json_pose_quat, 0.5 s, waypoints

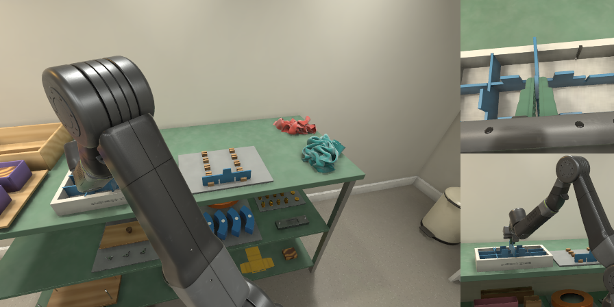R 520 462 114, 71 22 -68, 29 -96 0, 4. Base. Camera -81 7 595, 82 4 -58, 5 -100 0
{"arm": {"position": [0.520, 0.462, 0.114], "rotation": [0.059, -0.905, -0.136, -0.399], "gripper": 0.004}, "base": [0.000, 0.000, 0.000]}

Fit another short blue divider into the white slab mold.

{"arm": {"position": [0.520, 0.462, 0.084], "gripper": 0.000}, "base": [0.000, -0.001, 0.000]}
